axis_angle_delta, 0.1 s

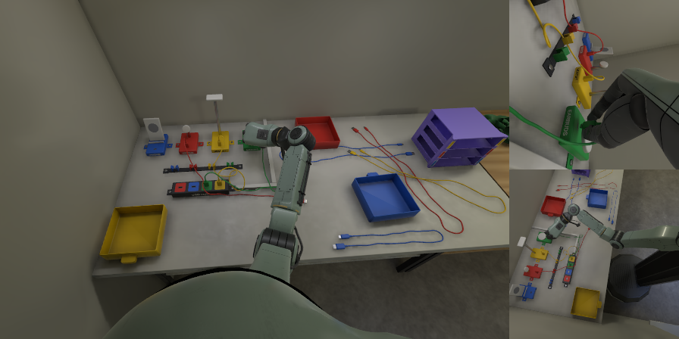R 755 -212 55, 69 -7 -72, 35 90 25, 1, tips 17 41 150, 21 68 152, 8 54 76, -14 52 68. Base. Head -17 51. Camera 102 -22 720, 60 -18 -78, -29 -96 0

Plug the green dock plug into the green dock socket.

position: 0.0 0.0 -0.2; rotation: 0.21 0.86 0.48 0.1; gripper: 0.0; thumb: 0.2 1.1 -0.3; index: 0.2 -1.1 -0.3; middle: 0.0 -0.1 0.2; ring: 0.0 -0.1 0.1
head: 0.2 0.0
